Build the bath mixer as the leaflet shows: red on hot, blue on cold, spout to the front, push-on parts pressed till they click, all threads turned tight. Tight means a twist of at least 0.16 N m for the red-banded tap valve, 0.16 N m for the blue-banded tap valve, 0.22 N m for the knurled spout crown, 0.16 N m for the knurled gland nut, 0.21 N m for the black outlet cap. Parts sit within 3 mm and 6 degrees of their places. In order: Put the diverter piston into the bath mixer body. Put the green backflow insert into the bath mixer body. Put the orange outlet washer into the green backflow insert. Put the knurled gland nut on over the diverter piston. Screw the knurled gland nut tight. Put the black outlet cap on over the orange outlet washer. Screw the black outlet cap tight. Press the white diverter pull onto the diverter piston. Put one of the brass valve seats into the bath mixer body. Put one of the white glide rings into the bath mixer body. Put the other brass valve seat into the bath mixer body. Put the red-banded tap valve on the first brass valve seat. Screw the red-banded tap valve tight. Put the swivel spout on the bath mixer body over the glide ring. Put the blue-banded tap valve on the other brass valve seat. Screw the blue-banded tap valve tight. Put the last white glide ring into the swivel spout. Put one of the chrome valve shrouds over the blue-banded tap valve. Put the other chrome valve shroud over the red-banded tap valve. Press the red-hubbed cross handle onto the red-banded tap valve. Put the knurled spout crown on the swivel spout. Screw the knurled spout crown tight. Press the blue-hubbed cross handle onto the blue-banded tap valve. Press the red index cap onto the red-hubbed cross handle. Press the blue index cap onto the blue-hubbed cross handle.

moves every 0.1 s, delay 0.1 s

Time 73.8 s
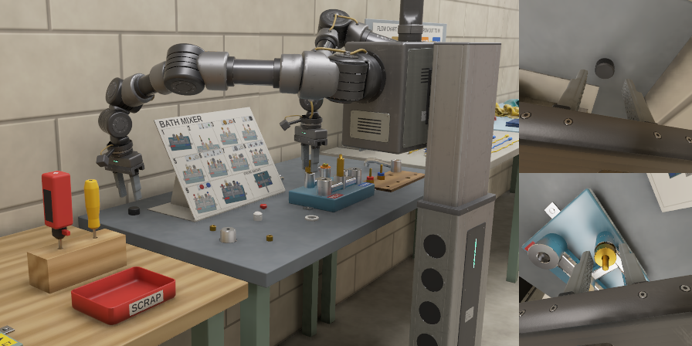C512 R541588694500600500442500581038e562482739 L413599652512598515419500559050e458508614

R500499501500449500500e501490493
R500499500500448500500
R501498500500448500500
R501498500500447499500e501498499
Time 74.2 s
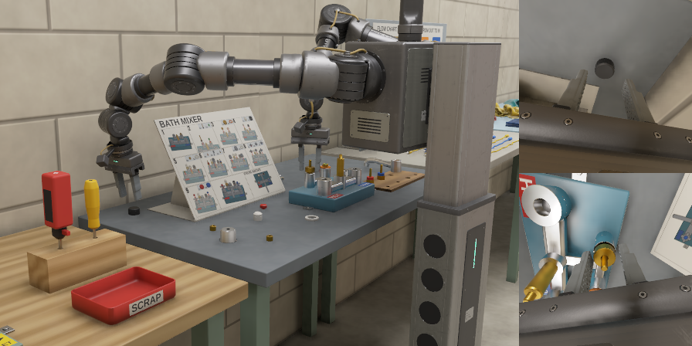C512 R541588694500600500401500517038e562479736 L413599652512598515419500559050e458508614

R501499500500448499500e500503502
R500499500500448500500
R500499500500448500500
R500499500500456500500
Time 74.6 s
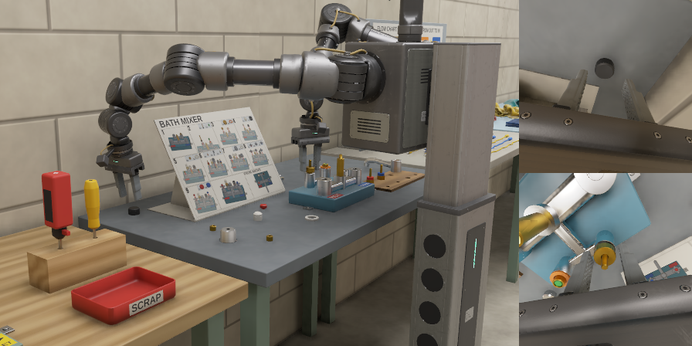C512 R541588694500600500418500442038e562478736 L413599652512598515419501559050e458509613

R500498500500476500500
R500499500500493500500
hold
R500499501500500500481
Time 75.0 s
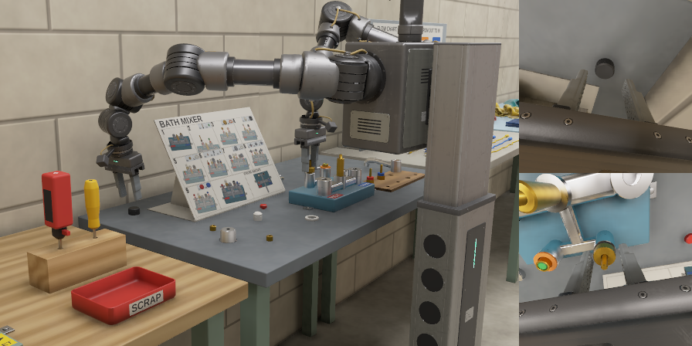C512 R541588694500600500440500420038e563477735 L413599652512598515419500559050e458509613

hold
hold
hold
R500499499500509500500
